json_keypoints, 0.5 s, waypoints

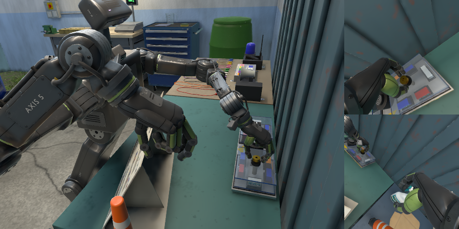R 403 -419 382, 0 0 -100, 97 26 0, 46, tips 15 16 124, 24 77 126, 6 77 125, -10 40 66, -21 39 59. L 594 -19 97, 0 0 -100, -100 4 0, 31, tips 15 -24 124, 24 -70 125, 7 -70 125, -10 -41 65, -22 -40 57. Base. Camera 543 -759 660, -30 83 -48, 95 31 -5
{"right": {"points": [403.2, -419.1, 502.3, 371.5, -428.0, 382.3, 435.1, -410.8, 382.3], "thumb": [15.0, 16.4, 124.3], "index": [23.5, 77.2, 125.6], "middle": [5.9, 77.3, 125.2], "ring": [-10.0, 40.0, 66.1], "little": [-21.0, 39.0, 59.4]}, "left": {"points": [594.4, -18.6, 216.7, 568.9, -17.9, 96.7, 620.1, -19.8, 96.7], "thumb": [15.0, -23.9, 124.0], "index": [24.2, -70.1, 125.4], "middle": [6.6, -70.2, 125.2], "ring": [-9.9, -40.6, 65.0], "little": [-21.8, -39.9, 57.4]}, "base": [0.0, 0.0, 0.000]}

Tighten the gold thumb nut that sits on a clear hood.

{"right": {"points": [403.3, -419.8, 502.1, 371.7, -428.7, 382.0, 435.3, -411.5, 382.2], "thumb": [15.1, 15.6, 124.3], "index": [23.6, 77.3, 125.6], "middle": [6.7, 78.2, 125.3], "ring": [-10.1, 40.3, 65.8], "little": [-20.7, 39.0, 59.6]}, "left": {"points": [594.9, -18.6, 216.1, 579.1, -39.5, 96.3, 609.8, 1.1, 96.0], "thumb": [15.0, -22.9, 124.0], "middle": [6.5, -70.7, 125.2], "ring": [-9.9, -40.5, 65.8], "little": [-21.0, -38.8, 59.7]}, "base": [0.0, -0.3, 0.000]}
